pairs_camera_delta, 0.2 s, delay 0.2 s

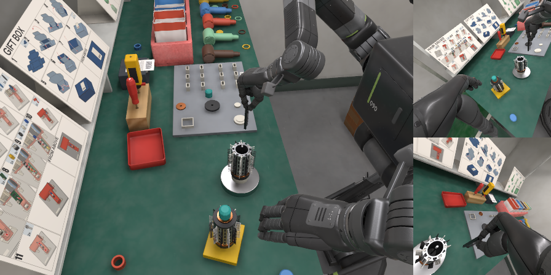R 113 -89 881, -3 63 78, -77 -51 38, 0, tips 15 38 124, 17 51 125, 7 45 62, -10 43 56, -22 42 50. L 162 154 538, 11 54 83, 89 31 -32, 96, tips 15 12 123, 21 -106 124, 4 -106 125, -13 -107 122, -28 -104 102. Base. Camera 840, -3 -67 -74

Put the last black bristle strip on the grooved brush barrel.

R: position x=-1 y=+31 z=-43 rotation rx=-0.3 ry=+2.4 rz=+2.7 thumb thumb_x=+1 thumb_y=+13 thumb_z=-5 index index_x=+3 index_y=-13 index_z=-6 middle middle_x=+0 middle_y=-1 middle_z=+1 ring ring_x=+0 ring_y=+0 ring_z=+0 little little_x=+1 little_y=-1 little_z=+1 | L: position x=+0 y=-1 z=+0 | base forward=+0 left=+0 turn_left=+0.0
